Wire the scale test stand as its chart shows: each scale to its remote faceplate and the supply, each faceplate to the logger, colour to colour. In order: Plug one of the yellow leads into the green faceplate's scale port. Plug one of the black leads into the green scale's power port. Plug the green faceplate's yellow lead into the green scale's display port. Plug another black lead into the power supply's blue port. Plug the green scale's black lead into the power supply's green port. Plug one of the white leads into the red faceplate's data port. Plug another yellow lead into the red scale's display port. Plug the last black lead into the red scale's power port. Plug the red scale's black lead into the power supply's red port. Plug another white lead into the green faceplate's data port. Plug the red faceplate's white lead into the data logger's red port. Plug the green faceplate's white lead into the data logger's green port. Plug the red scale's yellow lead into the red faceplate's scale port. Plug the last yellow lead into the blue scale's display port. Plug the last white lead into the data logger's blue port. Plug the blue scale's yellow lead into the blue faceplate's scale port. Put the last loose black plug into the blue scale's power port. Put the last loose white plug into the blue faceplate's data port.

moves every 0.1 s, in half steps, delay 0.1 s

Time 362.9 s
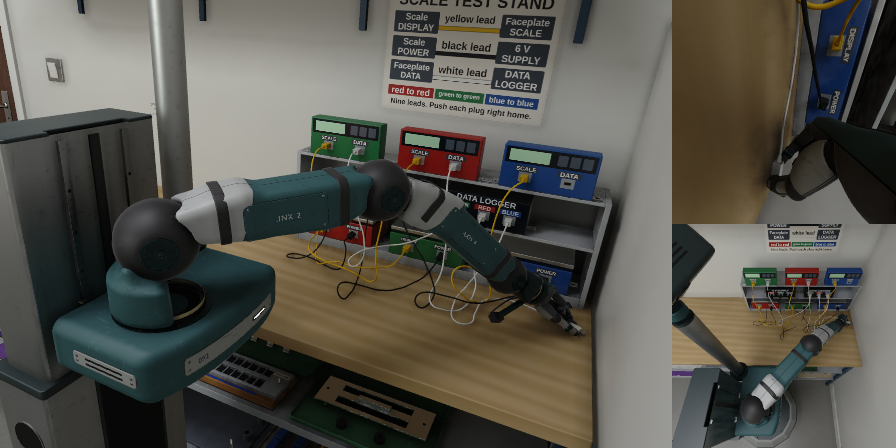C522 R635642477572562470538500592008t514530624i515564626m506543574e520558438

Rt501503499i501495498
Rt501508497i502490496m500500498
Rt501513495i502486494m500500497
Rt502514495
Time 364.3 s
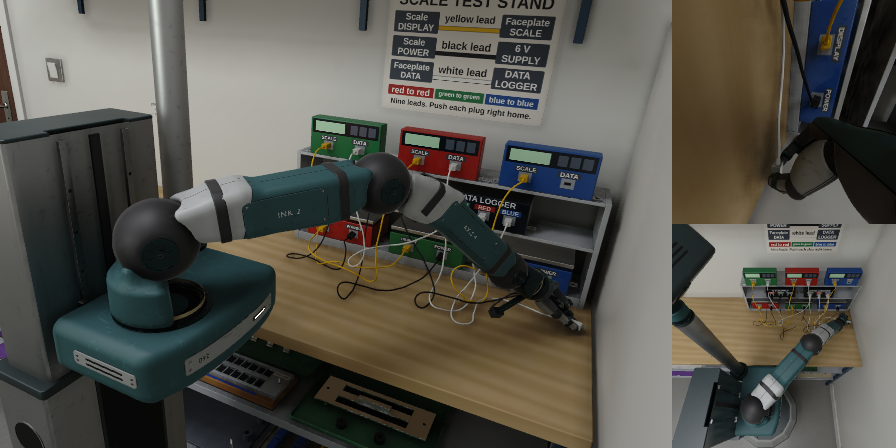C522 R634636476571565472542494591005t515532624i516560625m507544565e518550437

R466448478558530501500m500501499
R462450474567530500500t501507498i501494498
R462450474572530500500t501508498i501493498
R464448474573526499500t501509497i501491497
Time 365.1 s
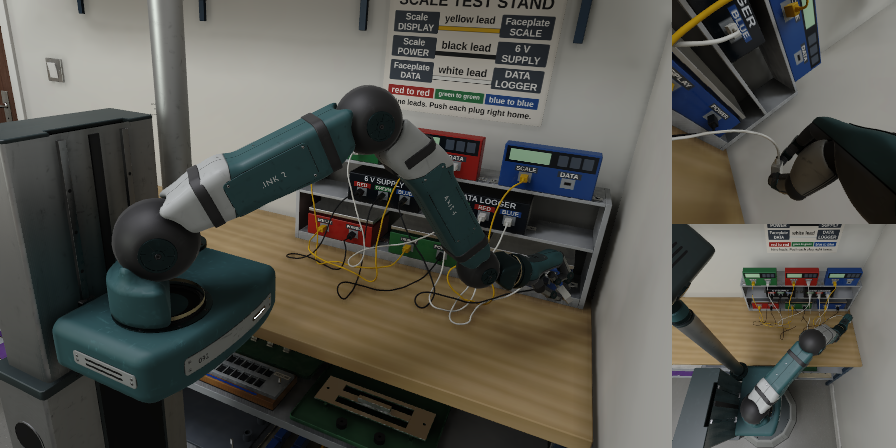C522 R619613468567571520567430524004t515533624i516560625m507545563e511527429

R481440479577510497500t502513496
R481442479577506497500
R482444481577502497500
R486446487579498496500
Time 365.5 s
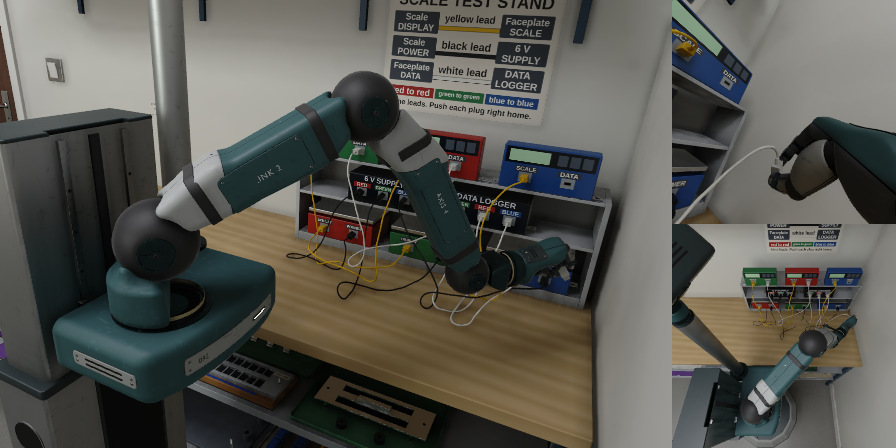C522 R615599465570549552566429478004t514533624i516559625m507545563e510523427

R495448496579492496500
R505452504576488495500
R510454510574484496500
R514454513576480495500
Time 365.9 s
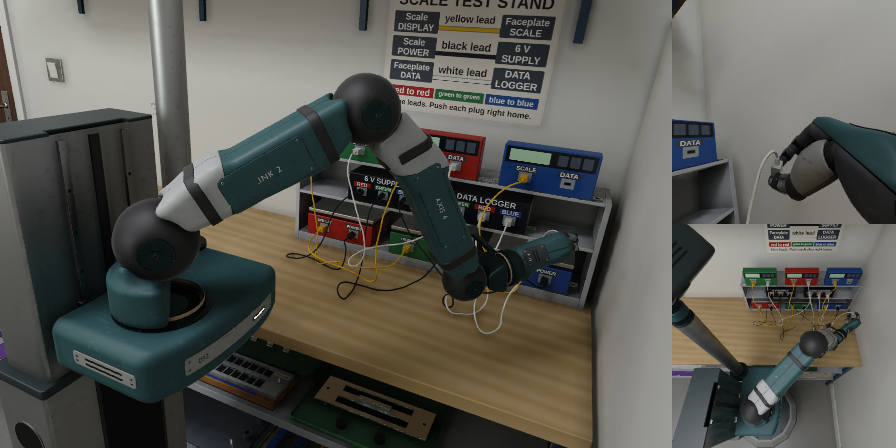C522 R614586466566510574568450446004t514533624i516559625m507545563e512527427

R515456514574476496500t504514496
R518458519570472497500t503513497i502487496
R521460525562472496500
R529470541549474497500
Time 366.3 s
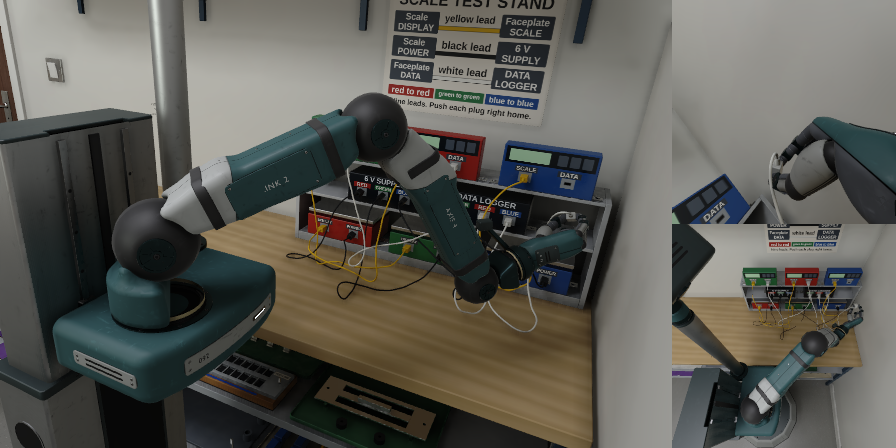C522 R617575470551466579578479441004t514532624i516559625m507545563e515535430

R537484560531478498500t502515495i502486495
R542498568516484500500
R541506566505490501500
R535510556498494501500
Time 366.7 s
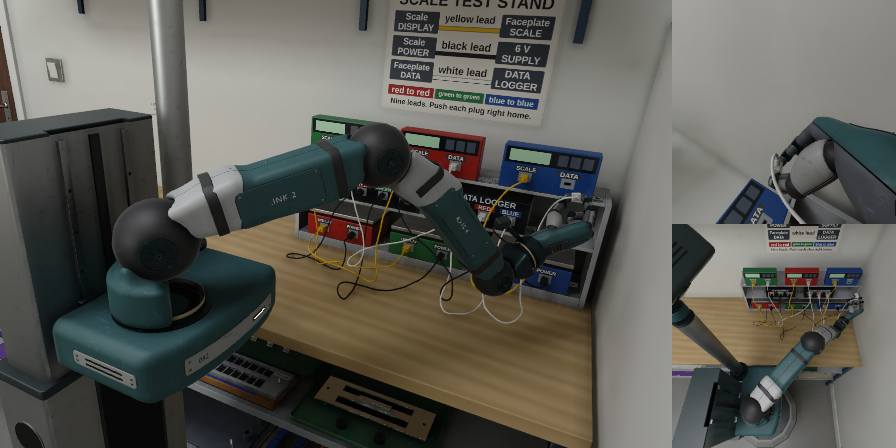C522 R625571484538448577586490450004t513532624i516558625m507545563e518548436

R530512547498496501500
R525514539
R522512534498498501500
R517508525
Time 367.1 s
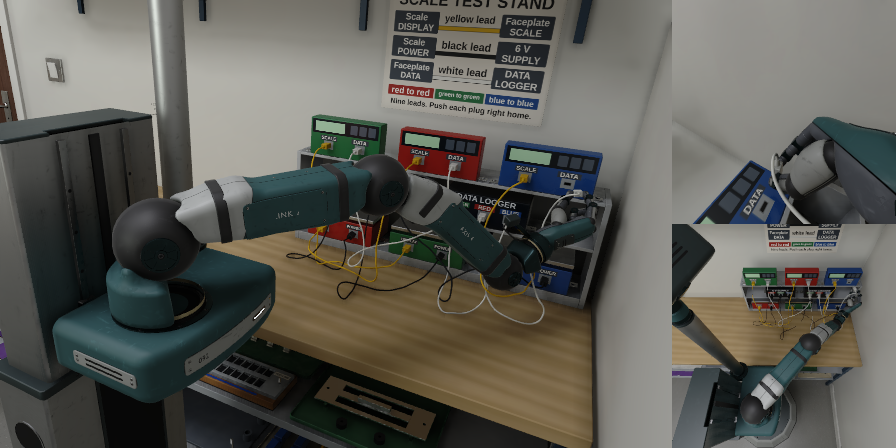C522 R630574494535448578588490453004t513532624i516558625m507545563e519560440

R511506515498500501500
Rt503513496i502488496
R503500501t503508498i501493498
Rt503507499i501494499
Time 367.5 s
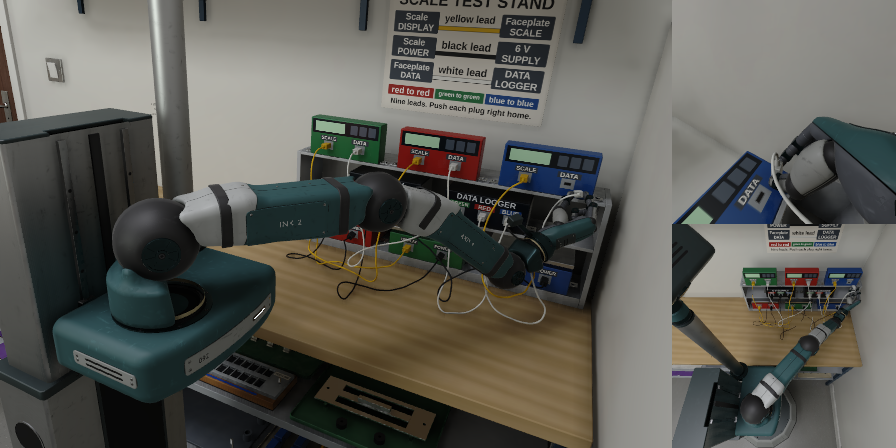C522 R632575497535449579588490454004t513532624i516558625m507545563e519564440

Rm500500501
hold
Rt502509498i501492498
hold
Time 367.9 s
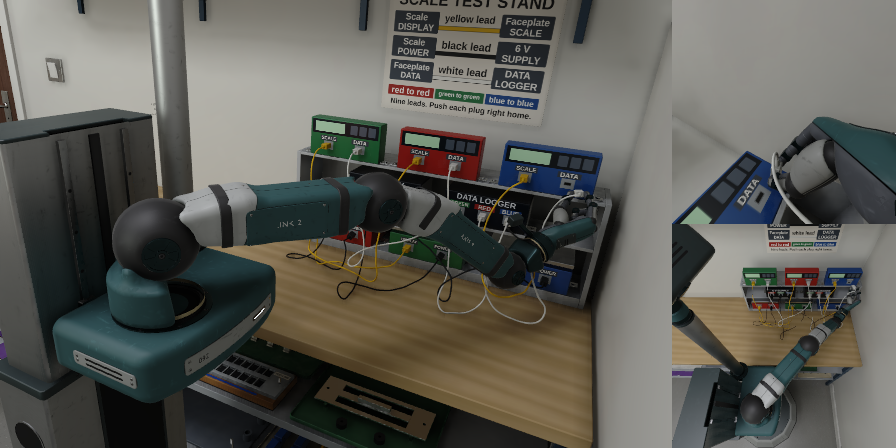C522 R633575497535449579588490454005t514532625i516559626m507545563e519564440

hold
hold
hold
hold
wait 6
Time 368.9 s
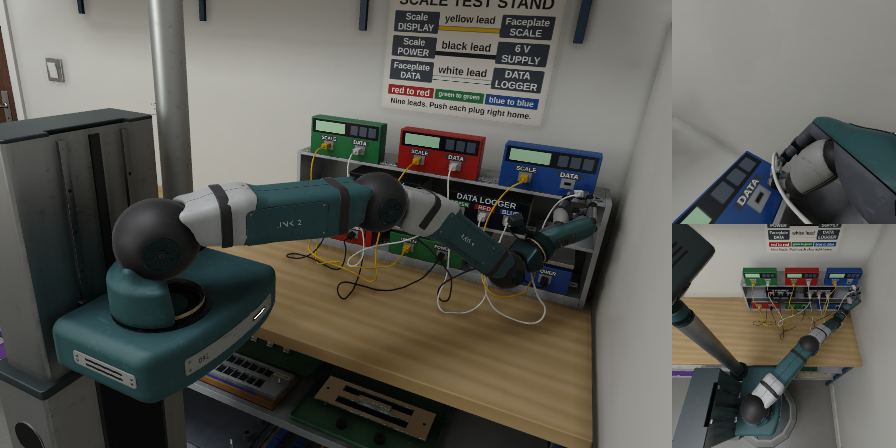C522 R633575497535449579588490454005t514532625i516559626m507545563e519564440

hold
hold
hold
hold
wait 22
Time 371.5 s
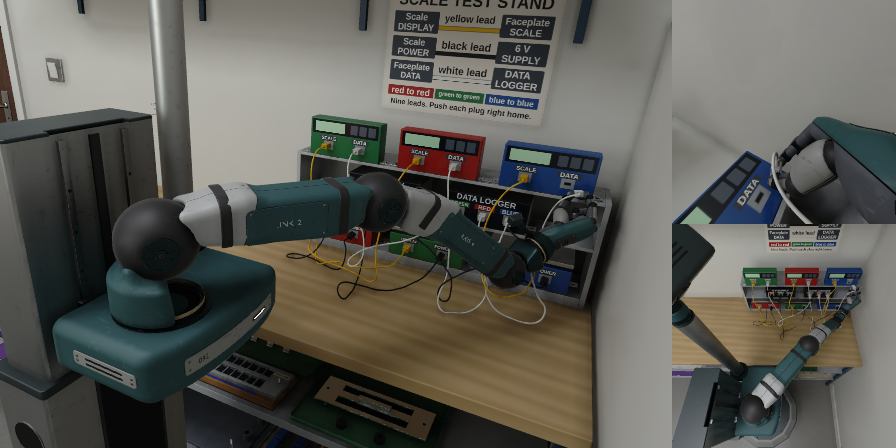C522 R633575497535449579588490454005t514532625i516559626m507545563e519564440

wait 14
R498498501
R491494508502496503500
R482488513504494507500
R481484515506492506500
R483488514506494506500
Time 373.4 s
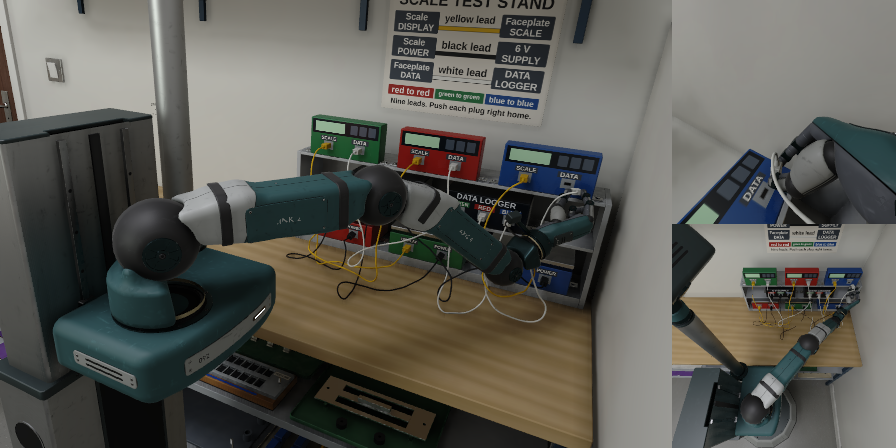C522 R630573499535449579590493456005t514532625i516559626m507545563e518558441

R490494510502496503500
R497496506
R500500504
R503500505
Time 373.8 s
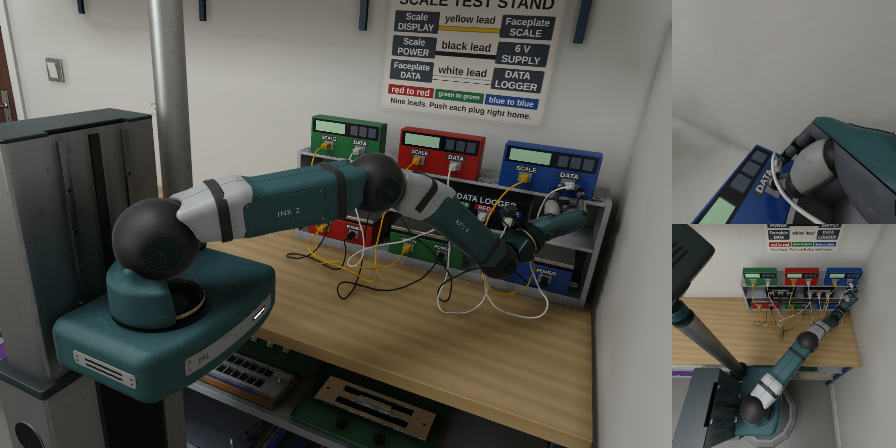C522 R629572501534448579591496458005t514532625i516559626m507545563e517557442

R503500505
R503500505
R501500506500498500500
R500500507
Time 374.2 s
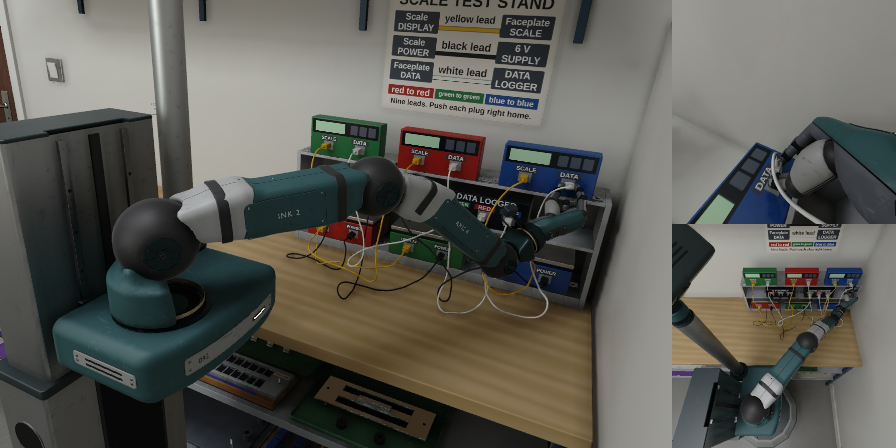C522 R629572502533448579591496459005t514532625i516559626m507545563e517558443

R500500504
R501500502t501510497i501491497m500500501
Rt501511497i501490497
Rt501513496i502488496m500501500
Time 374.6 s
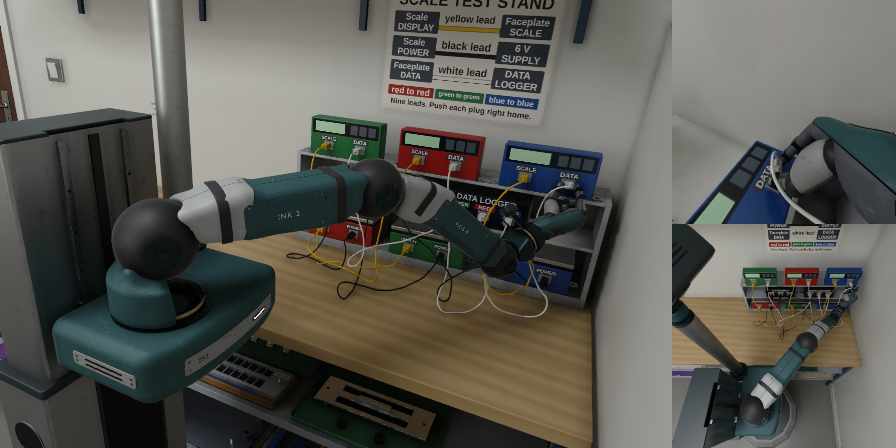C522 R629572503533448579591496459004t515532625i516558626m507545564e517559443

Rt501514496i502487496
Rt502515495i503486495m500500499
Rt502517495i503484494
R499500503498500501500t502521493i503480492
R497500506492502507500t503529488i504472487
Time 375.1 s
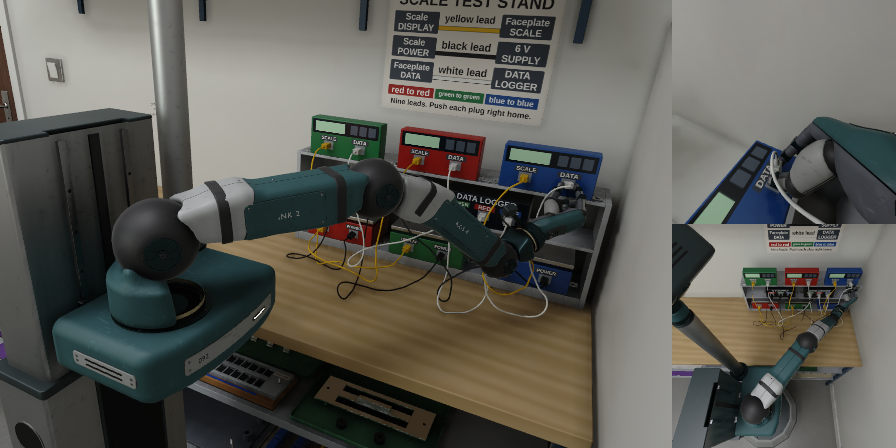C522 R629572503533448579591496459004t515533625i517558626m507545563e517558443

R494502510487502510500t503530487i505472486
hold
R497502511497500502500t503529488i505471486
R501502513
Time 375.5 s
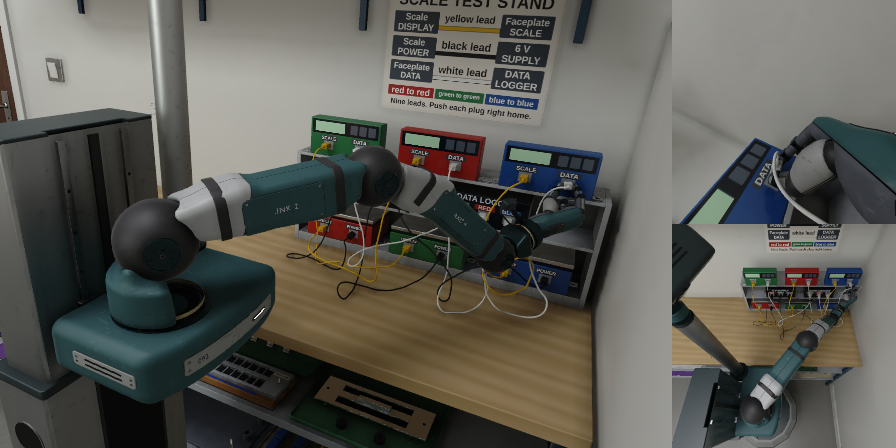C522 R629573503536454581591498458002t515534624i517558626m507545563e517553443

R500500516
R502502520498498501500
R503502521
R502500524
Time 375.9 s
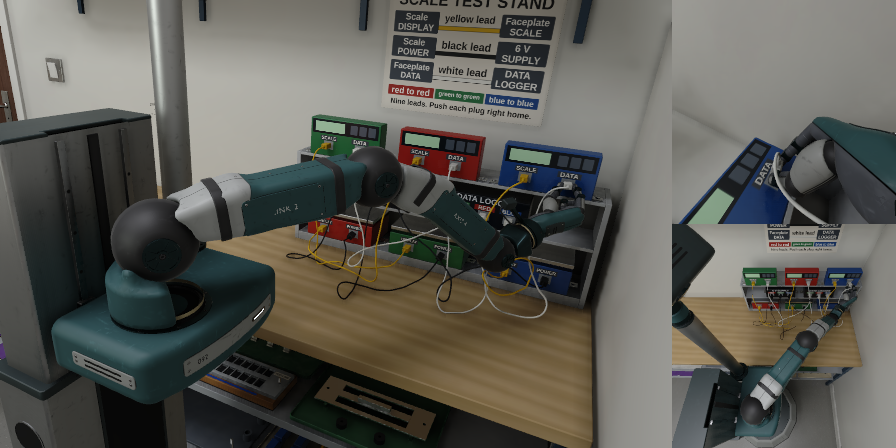C522 R629573504536454581591498458003t516534624i516558626m507545563e517554443

R502500520
hold
hold
R501500509t502528489i505472487
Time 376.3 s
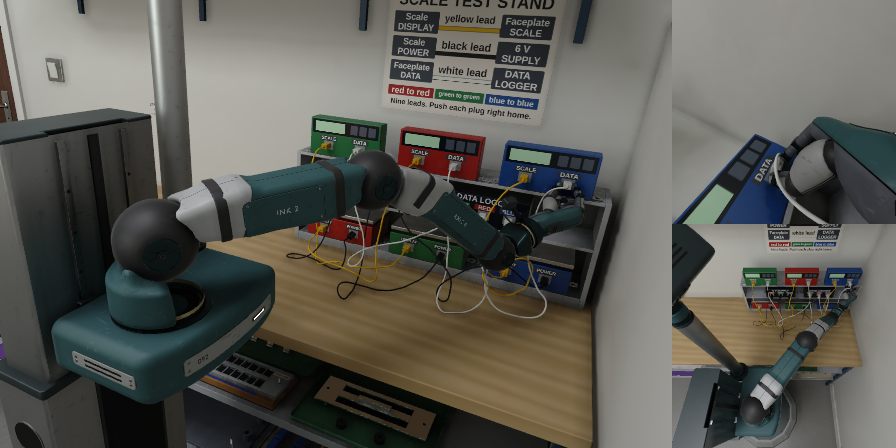C522 R629573505536455582591498459003t516534624i516558626m507545563e517555443

R501500506t501518494i503483493m500500502
R501500506t500501498i500500498m499499504
Rt500492500i499510500m499499510
Rt500491500i499511500
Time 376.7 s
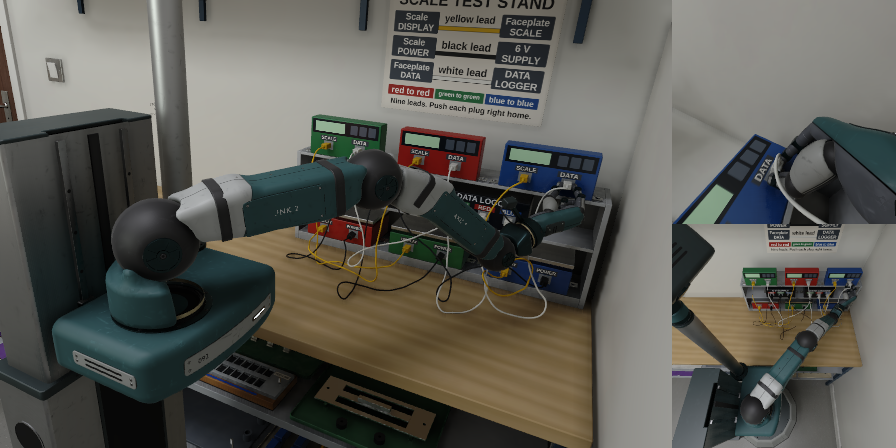C522 R629573506536455582591498459005t516532624i516561625m506544567e517555443

Rm500500506
R499500494500500500500t499493500i499508500
R496504486500502500500t499495500i499506500m500500501
R492508474i499502500m500500501
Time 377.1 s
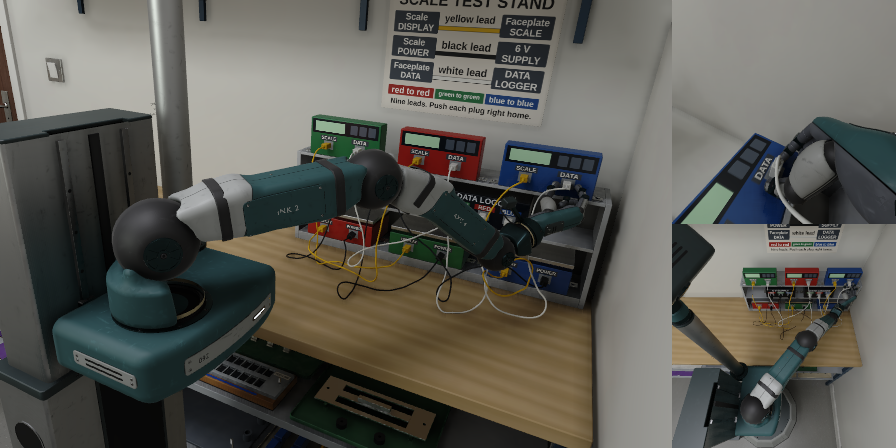C522 R629574505536455582591498458019t515523624i515571625m506544573e517554443

R489508465500504500500i500499500
R487512461500504500500
R487512461500504500500i500498500
R481508460500504500500t500501500
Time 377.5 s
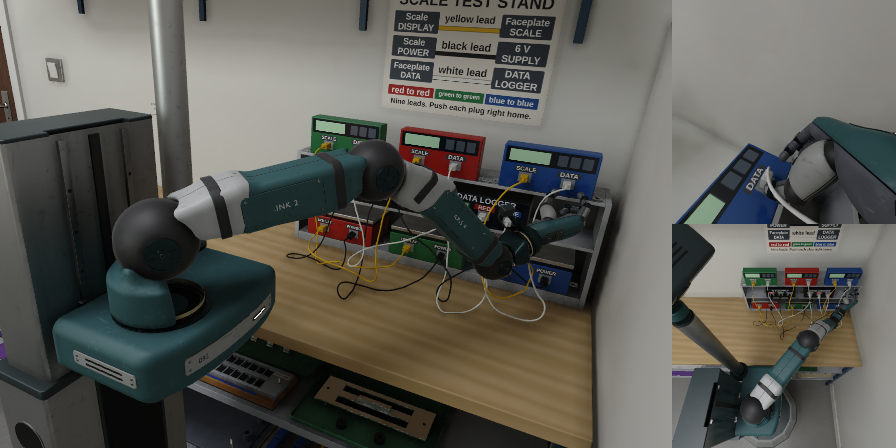C522 R627576497539455581590498456021t515522624i515570625m506543574e517549440

R477502453502504499500
R469498435502506499500t500502500
R459494417499510498500
R452492405499512498500t500502500
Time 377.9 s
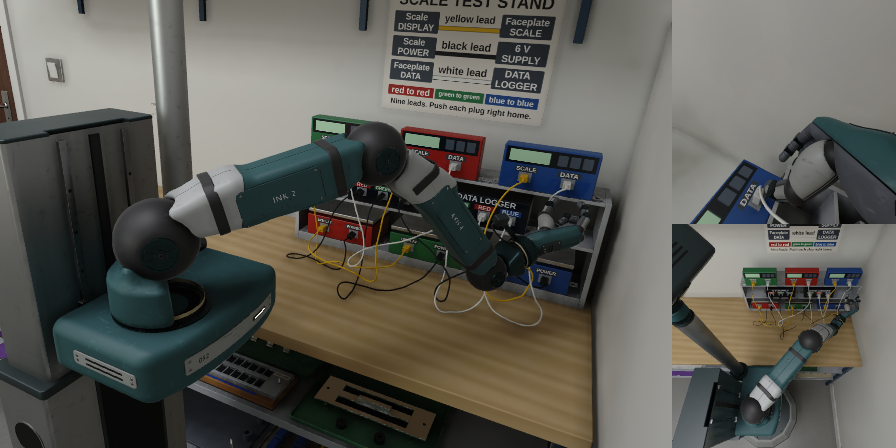C522 R620576482543455578587498451019t515523624i515570625m506543574e516539435

R447492401500512500500
R443492406498512501500
R438490418495512503500
R425490446484510512500
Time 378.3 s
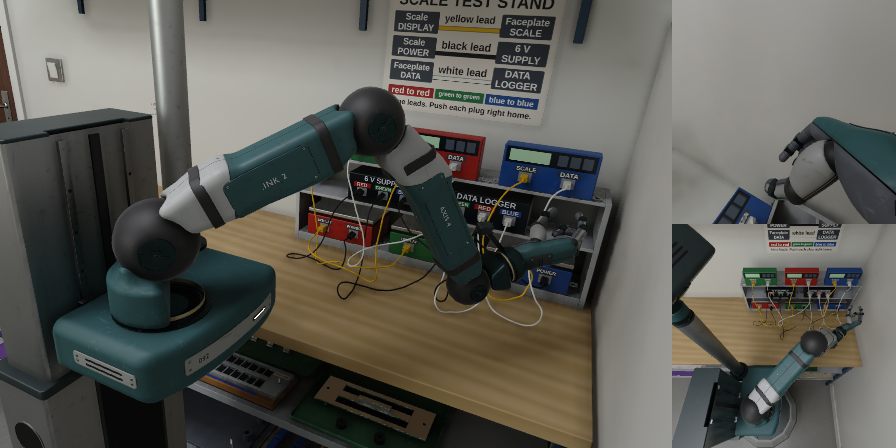C522 R608574462551458575582498443017t515524624i515570625m506543574e511526427

R409490479474506522500
R395490506463502528500
R389490520456496532500
R387490528452492533500
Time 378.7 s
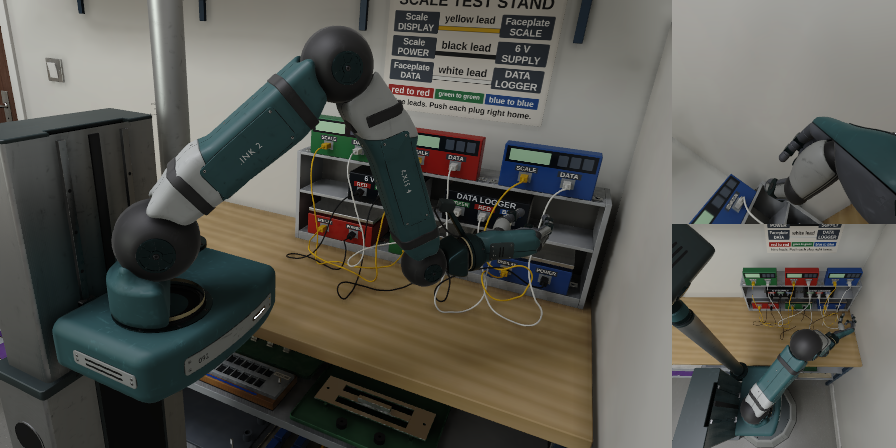C522 R587574461558489581581500442017t515525624i515570625m506543574e494504423

R386490531450488534500
R386490531449484532500
R387492533449478532500
R388492535449474532500
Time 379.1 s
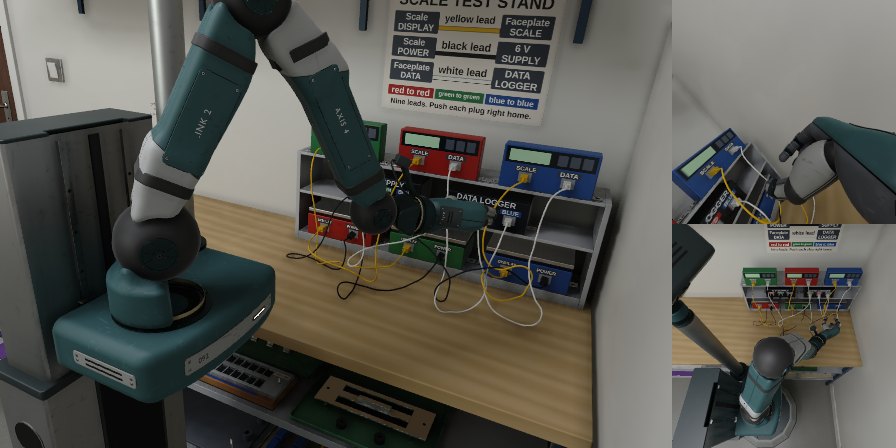C522 R562574466546532583587500451017t515525624i515570625m506543574e465488416

R388492535448470530500
R394492532450466529500
R404492530455466526500
R429494525467474519500
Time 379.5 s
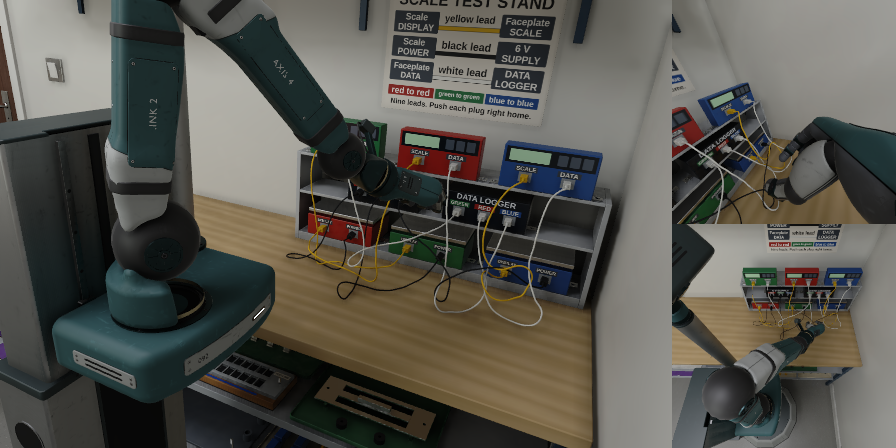C522 R539574472519567572596505471017t515525624i515570625m506543574e441484407

R454496517479482512500
R475498512490490506500
R488498507495494503500
hold
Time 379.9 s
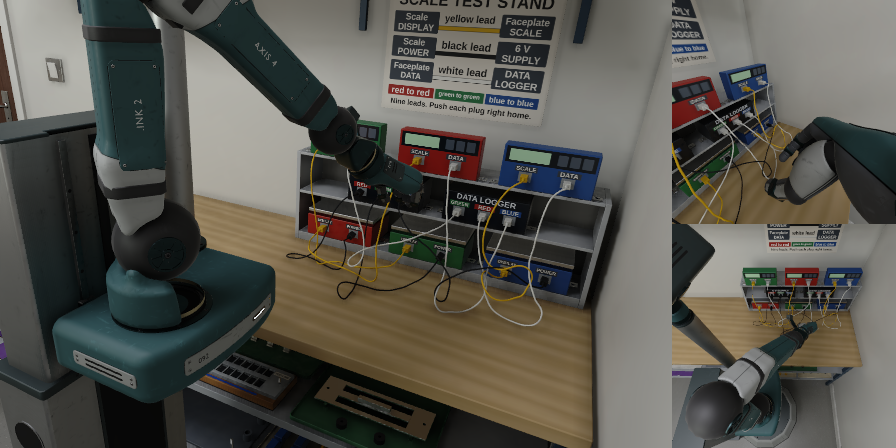C522 R532573473509575566597507479017t515525624i515570625m506543574e437484404

hold
R499500503
hold
hold
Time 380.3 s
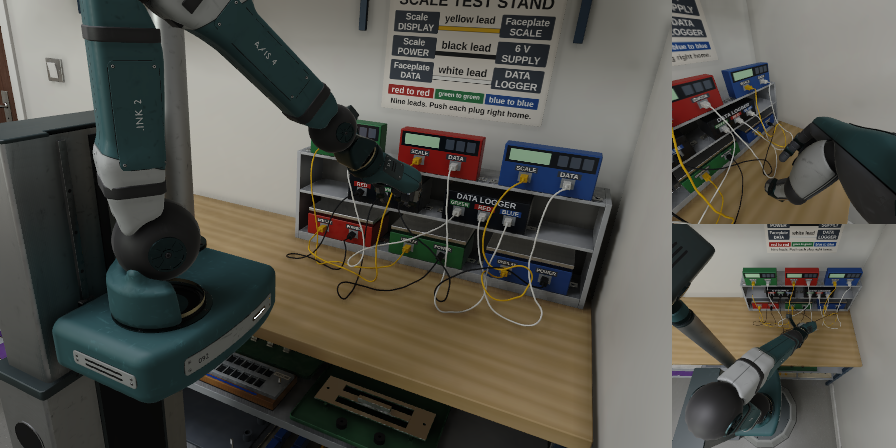C522 R532573474508575566598508479017t515525624i515570625m506543574e437484404

hold
hold
hold
hold
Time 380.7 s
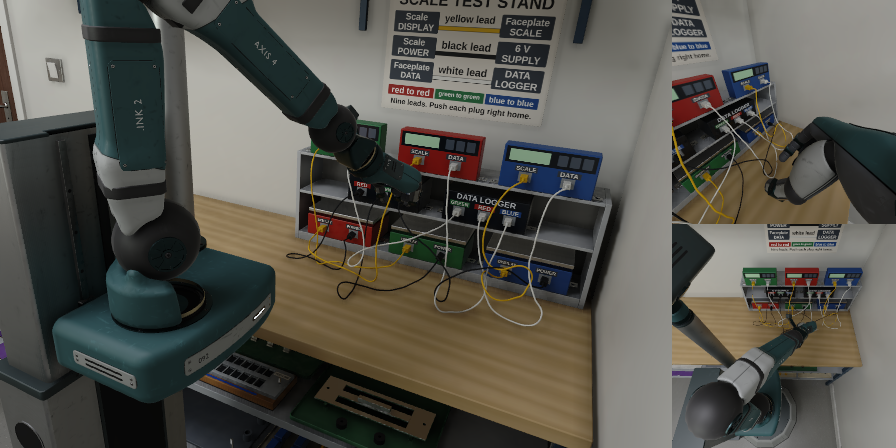C522 R532573474508575566598508479017t515525624i515570625m506543574e437484404

done
